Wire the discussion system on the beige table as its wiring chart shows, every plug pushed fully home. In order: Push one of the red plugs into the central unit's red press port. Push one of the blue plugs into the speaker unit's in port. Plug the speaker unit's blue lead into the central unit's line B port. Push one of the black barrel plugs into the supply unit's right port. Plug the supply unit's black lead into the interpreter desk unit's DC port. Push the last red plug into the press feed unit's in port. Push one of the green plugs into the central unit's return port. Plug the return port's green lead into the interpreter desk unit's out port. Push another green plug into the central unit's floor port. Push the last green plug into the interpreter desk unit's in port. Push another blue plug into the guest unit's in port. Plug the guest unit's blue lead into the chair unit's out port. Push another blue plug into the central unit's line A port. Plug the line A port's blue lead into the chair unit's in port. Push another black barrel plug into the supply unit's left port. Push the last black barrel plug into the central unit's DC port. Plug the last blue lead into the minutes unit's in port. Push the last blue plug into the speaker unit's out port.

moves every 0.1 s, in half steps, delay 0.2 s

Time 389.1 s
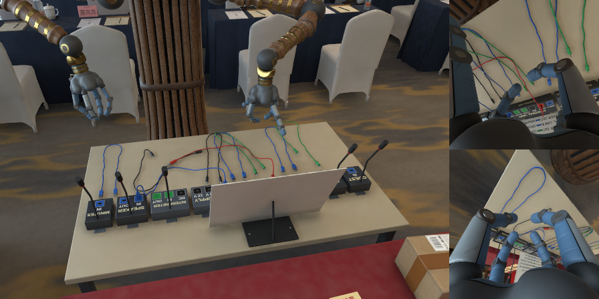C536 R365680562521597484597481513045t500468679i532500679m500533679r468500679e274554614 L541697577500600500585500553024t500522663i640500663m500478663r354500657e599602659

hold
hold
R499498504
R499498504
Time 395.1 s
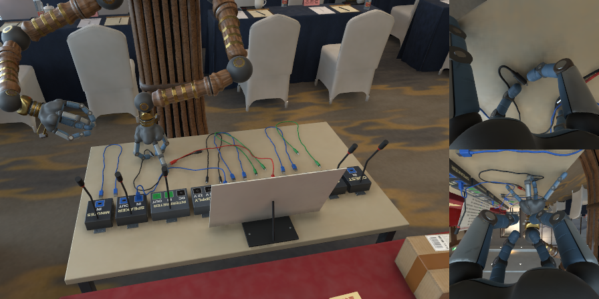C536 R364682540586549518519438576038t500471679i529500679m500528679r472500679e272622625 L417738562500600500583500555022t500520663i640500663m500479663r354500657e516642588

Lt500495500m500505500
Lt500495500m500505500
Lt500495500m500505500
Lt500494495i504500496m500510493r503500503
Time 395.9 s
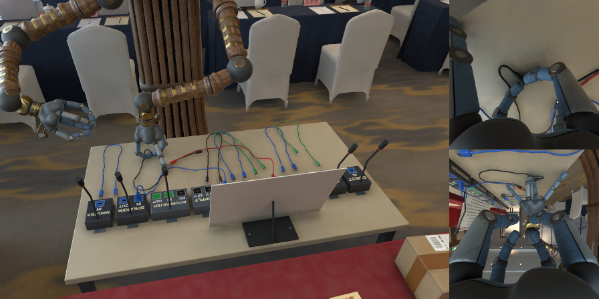C536 R364682540586549518519438576038t500471679i529500679m500528679r472500679e272622625 L418738562500600500583500555005t500511662i639500664m500487662r358500661e516642588

L502466501i495500504m500525478r508500506
L500448503i496500502r508500505
L502434504r508500505e505470484
L506426499r508500505e509462482
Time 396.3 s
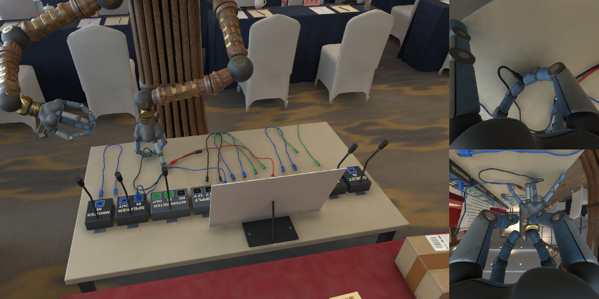C536 R364682540586549518519438576038t500471679i529500679m500528679r472500679e272622625 L417734562500600500583500555004t500511662i632500669m500487662r366500667e516640587

L510424497497500498500i503500498r508500505e508462483
L514434498487500490500e500460480
L520448498477502484500e490458477
L525458497471502479500
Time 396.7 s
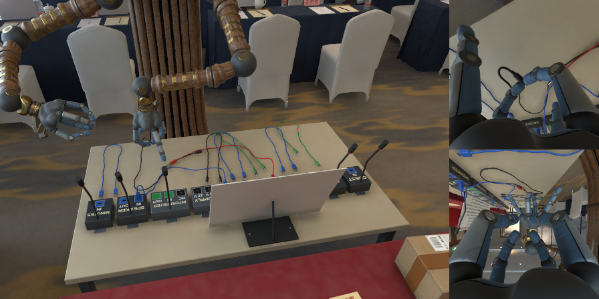C536 R364682540586549518519438576038t500471679i529500679m500528679r472500679e272623625 L419716561501600497583501556004t500511662i625500674m499487662r377500674e519630583

L529464495469500478500
L525466497471498479500
L518464499471498479500
L512462501469500478500e450462476
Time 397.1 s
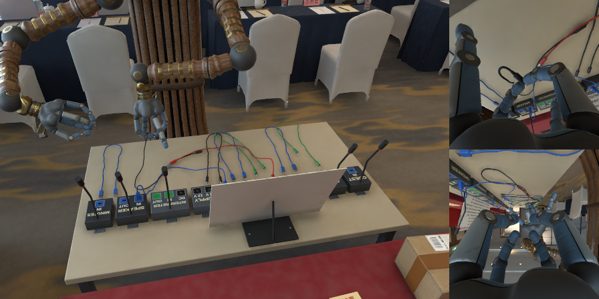C536 R364682540586549518519438576038t500471679i529500679m500528679r472500679e272623625 L425707559515596475584501555004t500511662i626500673m499487662r379500675e516623579

L505460504470500476500e434448471
L502460504472500478500e422434469
L499464504471498482500e424432473
L500470503480494497500e454446484
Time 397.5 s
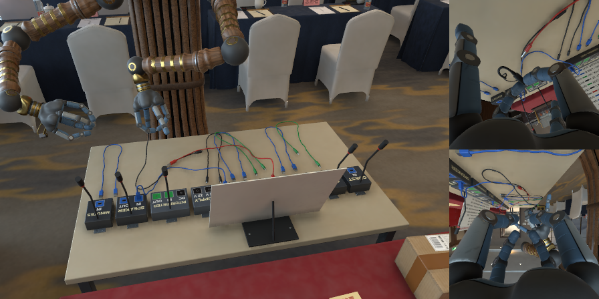C536 R364682540586549518519438576038t500471679i529500679m500528679r472500679e272623625 L427698558530584455583500555004t500511662i626500673m499487662r379500676e504611573

L503478502490490513500e497452490
L507488501497488526500e528462497
L507496501501486531500e550488504
L507498501502486532500
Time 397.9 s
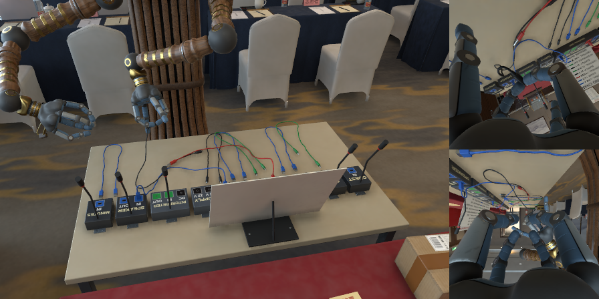C536 R364682540586548518519438576038t500471679i529500679m500528679r472500679e272622625 L427693558531578445580510559004t500511662i626500673m499487662r379500676e501600571

L504498501504486534500
L506498502504486534500e569522519
L507498501505484532500
L507498501506484531500e573544530
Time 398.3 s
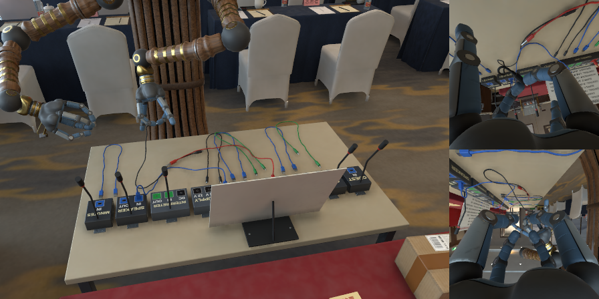C536 R364682540586549518519438576038t500471679i529500679m500528679r472500679e272622625 L428693558518584450570525567004t500511662i626500673m499487662r379500676e513603573

L507498501508484532500
L508498499508484532500
L507498498508484532500
L504500501509484530500
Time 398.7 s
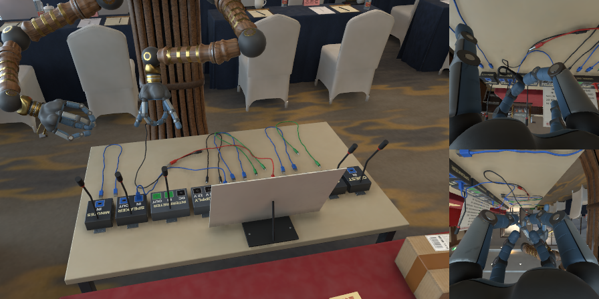C536 R364682540586549518519438576038t500471679i529500679m500528679r472500679e272623625 L428693558503589455553536577004t500511662i626500673m499487662r379500676e528611579

L504498501510484529500
L507498501512484530500e551534542
L507498501514482531500
L506498499515482530500
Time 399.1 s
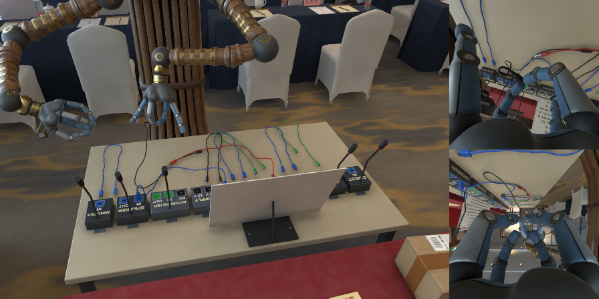C536 R364682540586549517519438576038t500471679i529500679m500528679r472500679e272623625 L429693558488592462534540585004t500511662i626500673m499487662r379500676e541620587

R508498503501500498500 L506500499515484527500
R534502512502500491500 L507500498516484525500
R565506521502500484500e518544499 L507500501517484526500
R578506524502500481500e521548499 L507498501520484526500
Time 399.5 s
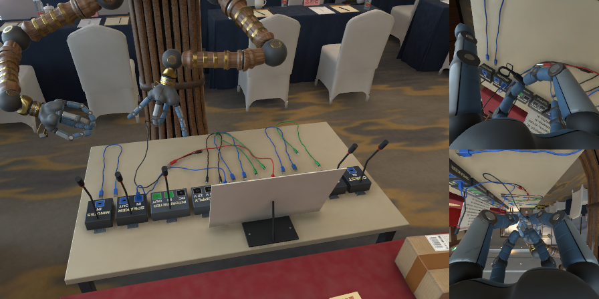C536 R365682541586547518519438576038t500471679i529500679m500528679r472500679e273625625 L429693557471591471511534593004t500511662i626500673m499487662r379500676e553630600

R580506525503500480500e526552500 L507498501520484526500e523528539
R578508524505500481500e530558501 L506500499521484525500
R578508524505500481500e533558500 L506500499521484525500
R578506524503500480500e534558502 L506500499523484523500
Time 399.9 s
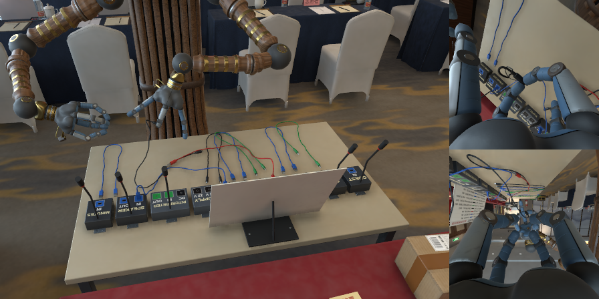C536 R380683545592536519510434574038t500471679i529500679m500528679r472500679e276633625 L430693557458588479495521598004t500511662i626500673m499487662r379500676e558635607

R580506525503502480500e536558503 L506498499522486520500
R580508525505502481500e539558503 L504498501513492513500
R573508524504500482500e540554501
R544502515501500488500
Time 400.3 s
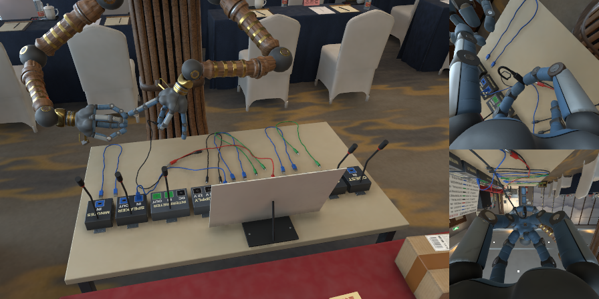C536 R400685550596519520499430572038t500471679i529500679m500528679r472500679e286649627 L430693557445582488480500598004t500511662i626500673m499487662r379500676e561643615

hold
hold
hold
hold
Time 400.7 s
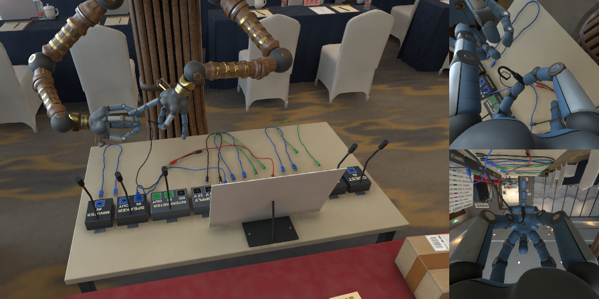C536 R408685553597512520494430571038t500471679i529500679m500528679r472500679e289653627 L431693557444582489480500598004t500511662i626500673m499487662r379500676e561643616

hold
hold
hold
hold
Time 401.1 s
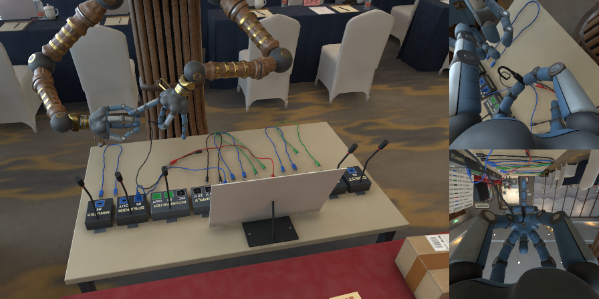C536 R408685552597512520494430571038t500471679i529500679m500528679r472500679e289653627 L431693557444582489480500598004t500511662i626500673m499487662r379500676e561643616

hold
hold
hold
hold
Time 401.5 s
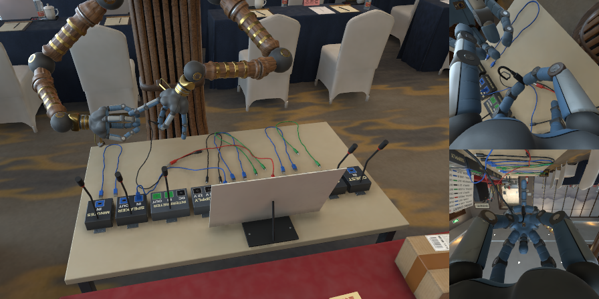C536 R408685553597512520494430571038t500471679i529500679m500528679r472500679e289653627 L431693557444582488480500598004t500511662i626500673m499487662r379500676e561643616

hold
hold
hold
hold
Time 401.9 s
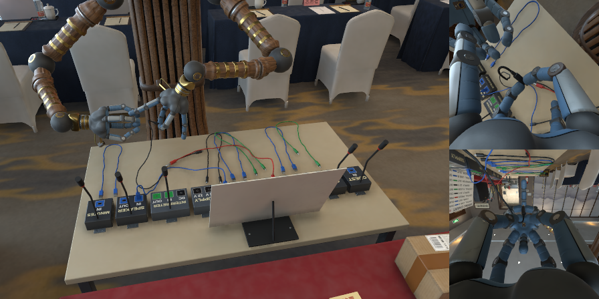C536 R408685552597512520494430571038t500471679i529500679m500528679r472500679e289653627 L431693557444582488480500598004t500511662i626500673m499487662r379500676e561643616

R520496510512510504500t500495500i505500500m500505500r494500500 Lt500483486i503500498m501526477
R536492519523518506500
R542492521518514504500e496498512 L500498503
R545498518510508503500e504502495
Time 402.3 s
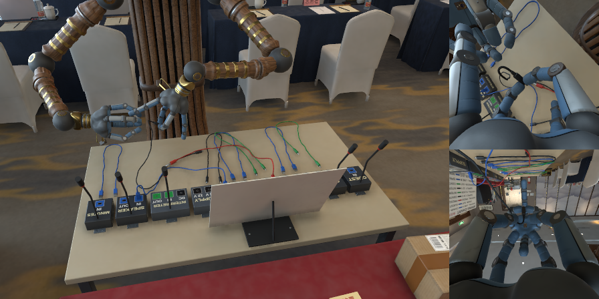C536 R412685554598513515500424564045t500467679i532500679m500532679r468500679e288653630 L431693557444582489480500598004t500511662i626500673m499487662r379500676e561643616

R548504510e511508486
R546508506t500503500i497500500m500497500r503500500e516512482
R532508505t500505500i495500500m500495500r505500500e514510486
R516506502t500501500i499500500m500499500r501500500e510508490
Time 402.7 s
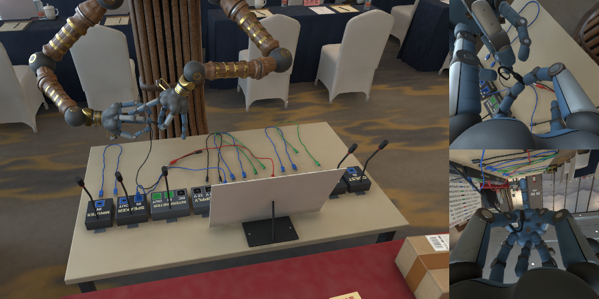C536 R421685556598513512503421561047t500466679i534500679m500533679r466500679e289654629 L430693557444582489480500598004t500511662i626500673m499487662r379500676e561643616

R510506500t500506498i491500496m500491496r509500496e509506492
R510506500t500501500i498500500m500499500r502500500e509506492
R512506501t500504498i493500497m500493497r507500497e509506492
R512506501t500508497i488500495m500488495r512500495e509506492
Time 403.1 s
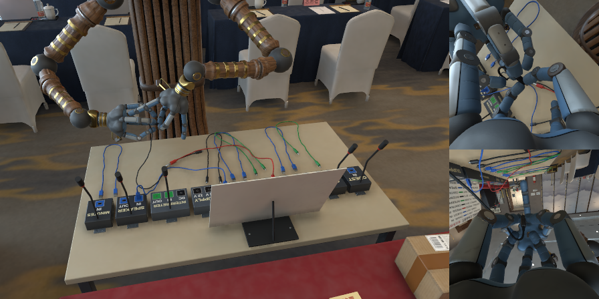C536 R424687556598513512503421561035t500472678i527500677m500527677r473500677e291655627 L430692557444582488480500598004t500511662i626500673m499487662r379500676e561643615

Rt500499501i502500501m500502501r498500501e505504494
hold
Rt500497503i505500504m500505504r495500504
Rt500503501i499500502m500499502r501500502
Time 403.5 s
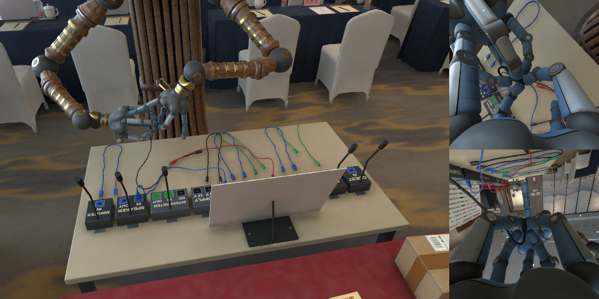C536 R426689556598513512503421561032t500473678i525500677m500525677r475500677e292656626 L430693557444582489480500598004t500511662i626500673m499487662r379500676e561643615

Rt500505500i496500501m500496501r504500501
Rt500506500i495500500m500495500r505500500
Rt500505500i494500500m500494500r506500500
Rt500505500i493500499m500494500r506500500
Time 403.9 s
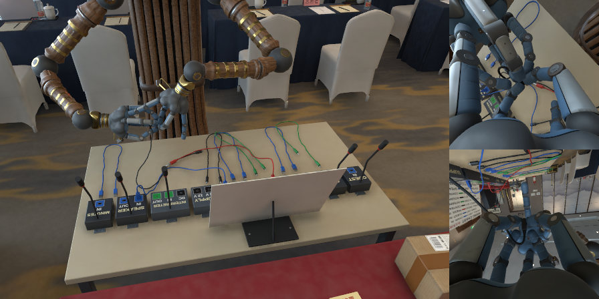C536 R426689556598513512503421561026t500477679i524500680m500523679r476500679e292656626 L430693557444582488480500598004t500511662i626500673m499487662r379500676e561643615

Rt500506500i492501499m500494500r506500500
Rt500505499i491501498m500494499r506500499
Rt500506500i491501498m500494499r506500499
Rt500505500i490501498m500498499r501500499 Lt500483485m501527476
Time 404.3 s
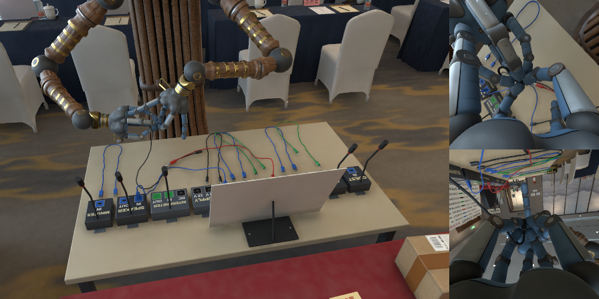C536 R426689556598513512503421561014t500483679i521499681m500517680r482500680e292656626 L431692557444582489480500598004t500510662i627500673m499487662r379500676e561643615

Rt500499500i489501497
Rt500499499i488501497
Ri488501497
Rt500501500i491502496r502500499
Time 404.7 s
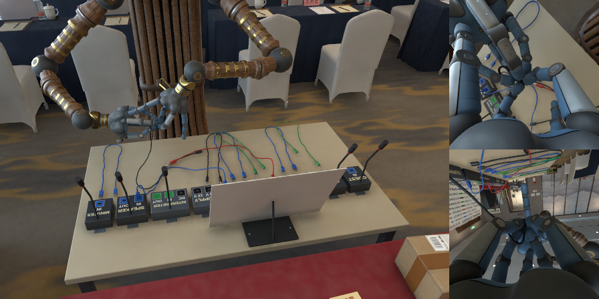C536 R426689556598514512503421561011t500485679i518498682m500517680r482500680e292656626 L431692557444582489480500598004t500510662i627500673m499487662r379500676e561642615

Rt500512494i477502486m500482490r518500490
Rt500522486i462502472m500468478r533500478
Rt500527480i453503461m499459467r542500467 Lt500487490i502500499m501522483
R504496501i454503462m498461468r540501469 Lt500495497i501500500m499508495
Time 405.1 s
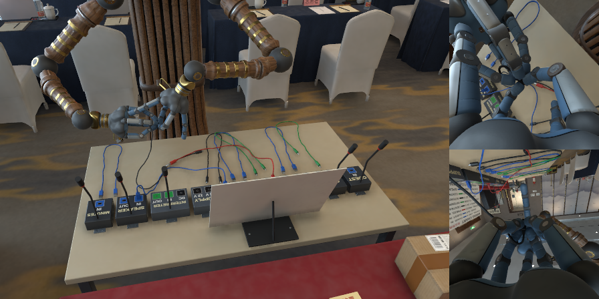C536 R426689556598514512504421561006t500489678i515497682m501514678r484499679e292656626 L431692556444582489480500598004t500510662i627500673m500487662r379500676e561642615

Rt500525482r538500470 Lt500500499m498500500
Rm495461468r537500471 Lt500501499i499500501m497499500
Ri456502463 Lt500502499m498499499
Lt500503500m498499500
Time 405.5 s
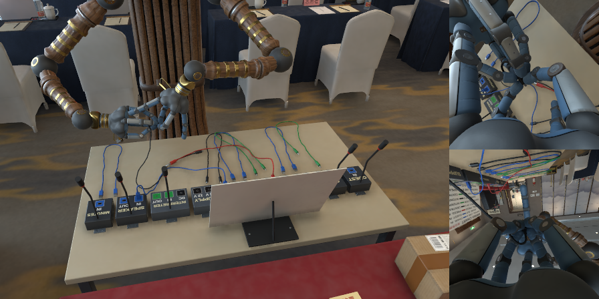C536 R426689556598514512504421561004t500490677i514498681m504514678r486500677e292656626 L431692556444582489480500598006t500511662i627500673m502485663r379500676e561642615

Lt500505501m498498500
Ri459503465m493461469r536499472 Lt500506502m498498500
Lt500506503
Lt500506503m499499499
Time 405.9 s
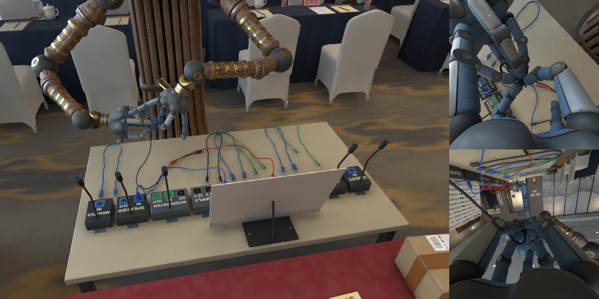C536 R426689556598514512504421561004t500490677i511497679m504513678r486501677e292656626 L431692557444582489480500598012t500513659i626500673m500482663r379500676e561642615

Rt501524482m492461469 L501500506t500510504i506500496m499496499r493500496
L508488509t500512505i511500492m500496500r486500491
R503498502503502500500t501522484i461502468m491464472r534499475 L516474515t500507503m501497501r481500487
R502498504512508501500t501517489i468502476m490471479r526499482 L520466523t500499500i510500493
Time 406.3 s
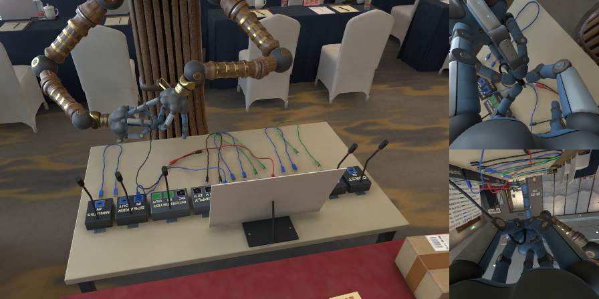C536 R426689556598513512503421561004t500490677i511498679m504513678r486501677e292656626 L431692557444582489480500598022t500521662i629500671m499479662r376500674e561643616

R501498506521516506500t501516490i469502477m490471480r526499483 L519468530i510500492m501500500r489500491
R501498506527518508500t501518488i467502474m490469478r528499481e475472506 L515470540i508500493m500501500r493500494
R501496506528518507500t501521486i463502471m490466475r532499478 L511474544
R501498506526520505500t501523483i460502466m490463470r535499473 L510474546i503500497r497500498
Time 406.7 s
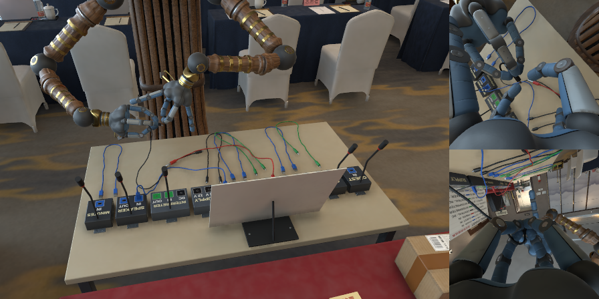C536 R426689556599516504512413548005t500489677i511498679m503514678r486500678e288653628 L435684564444582488480501598025t500522663i643500660m500478663r357500660e566640620

R499498504526520505500t501524482i458502464m490461468r537499471e476472501 L508476545i504500496e517492514
R502496504526520505500t501524483r537499472 L505484529
R502498504523520503500t501524483
R500500503514512501500 Li505500496
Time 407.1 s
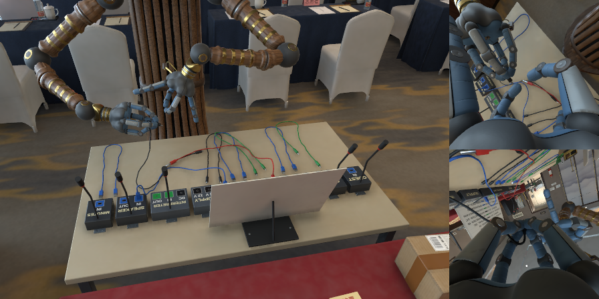C536 R426688556598520493521406526004t500490677i511498679m503514678r486500678e283646629 L436680572444582488480501598024t500522663i643500660m500478663r354500657e569639623

R500498503 L500500503
Rt501522485i461502467m489464472r534499475 Li502500498
Rt501516489i468502475m488471479r527499482
Rt501516490i468502476m487471480r526499483
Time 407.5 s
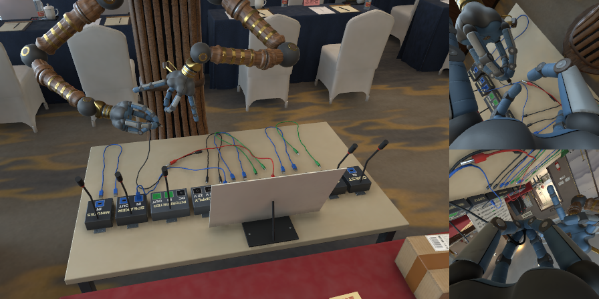C536 R426688556597521489523404519004t500490677i511498679m503514678r486500678e282645630 L436680572444582488480500598024t500522663i646500657m500478663r354500658e569639623

Rt501516490e506510505
Rt502517489i470502478m489471479r528501481e512524517
Rt501517489i472502480m492471480e516534525
Rt501517489i474500481m495471480r530505480e519538528
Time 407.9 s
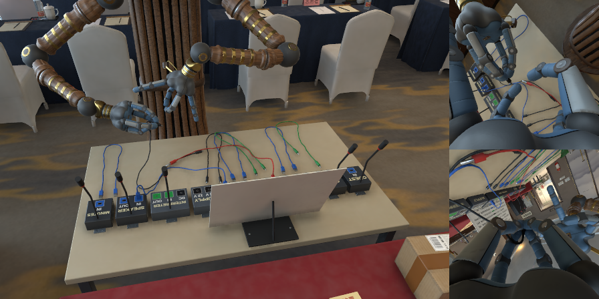C536 R426688556597521489523404519005t500489677i508498678m498514678r483497679e282645630 L436680572444582488480500598024t500522663i646500658m500478663r354500658e569639623

Re522538527
Rt501516490i475497482m500471480r530510481e523538529
Rt501515490i476496483m502471480r530512481e528540529
Ri477495483m504471480r530513480e530542529
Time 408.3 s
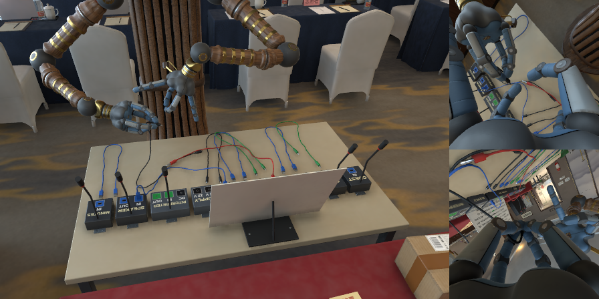C536 R426688556597521489523405519004t500490677i506502677m492514678r484493678e287655639 L436680572444582488480500598024t500522663i646500658m500478663r354500658e569639623

Ri477494483r530514480e533542529
Re536542529
R506498499500500503500i476493482m504470479r530516479e532534518 L509500502
R521500483507504513500e504498465 L546506503499504494500
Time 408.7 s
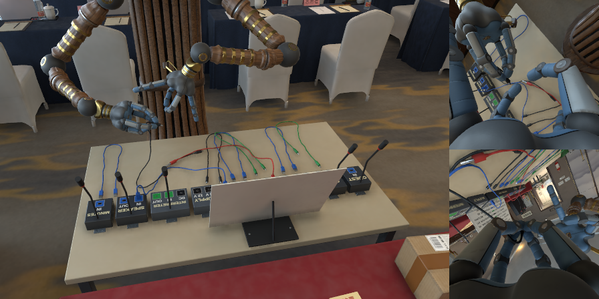C536 R426688556597521489523404519004t500490677i506501677m494514678r484493678e294665646 L436680572444582489480500598024t500522663i646500658m500478663r354500658e569639623

R536502467513508526500i476492482m505470479r530517479e481462411 L585512506498508486500
R545500459515512530500t499516489i474492480m505468477r532517477e486456389 L602514507499508482500
R548498459515514530500t499519486i470492476m504465473r536517473e498456386 L603514508499508482500
R547498460515514530500t499522484i466493472m502461469r539516470e511458386 L603514508499510482500
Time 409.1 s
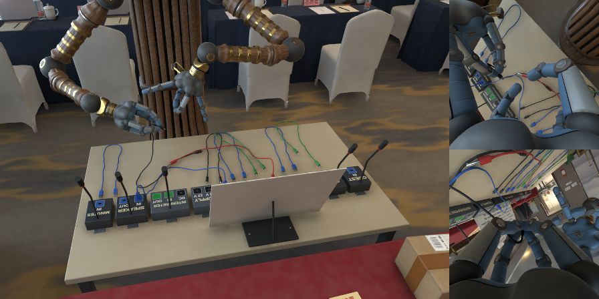C536 R432690549592537487538408509005t500489677i508500677m497514678r484496678e293660632 L452683573451587490484503599024t500522663i646500658m500478663r354500658e578633629

R545498459514514531500t500525482i464493470m501460468r540515468e527470391 L603514508500510480500
R546498458512516530500r540516469e545482398 L602514507500508480500
R546498458512516530500r539516469 L602514507500508480500
R546500458512516530500 L602514507502510481500
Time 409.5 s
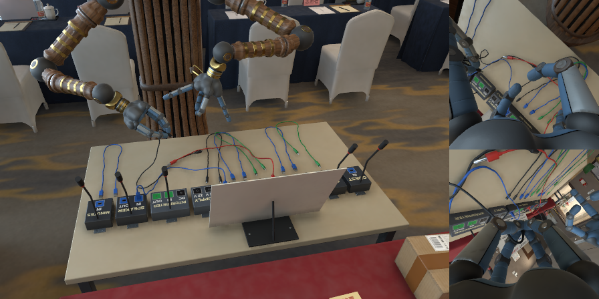C536 R442691540580558483558419495004t500490677i508500677m499514678r484497678e299653609 L475686574463592492492505600024t500522663i646500658m500478663r354500658e587623639

R546502458510518529500i464493470 L602514507502510481500e528456532
R546500458510520529500i464492470 L602514507502510481500e525454530
R545500459510520529500m500461469r539516469 L599514507502510481500e522456527
R545502456508518529500m499460468 L600516505500508480500e517462526
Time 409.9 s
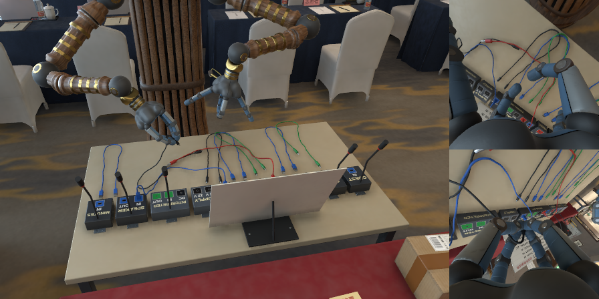C536 R452692529563575481572434479004t500490676i508499678m500514678r484498678e314649588 L499690575475597495500505600024t500522663i646500658m500478663r354500658e594613648

R546508455508518529500 L600514505500508480500e514464524
R546514452508520529500t500522484i464502471m493460468r537506472 L602514507502510481500e513464523
R545522446506520528500t500522484i463501470m489468474r536490472 L601514508504510482500e509466517
R544532441505520529500t500525482i462502468m490467473r526483480 L599514507504510482500e509468517
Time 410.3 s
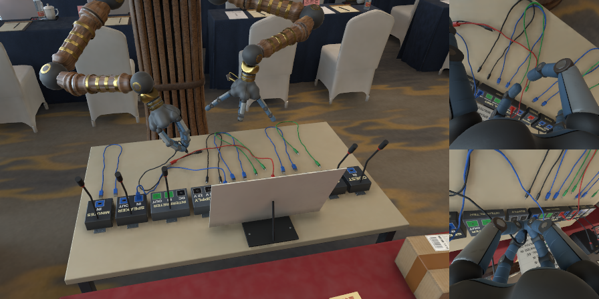C536 R460694520545587480580451466000t500490677i509498678m511508675r490515675e328643573 L519693576487599497507504600024t500522663i646500658m500478663r354500658e597607653

R542540437503520528500 L592512506504508482500e507472513
R537544440503518525500t500497502i502503501m489501504r492486509 L555506505501504488500e502484501
R530544450503516522500 L514500501
R519540456500510513500m489498502r495488506 L496498502500500497500
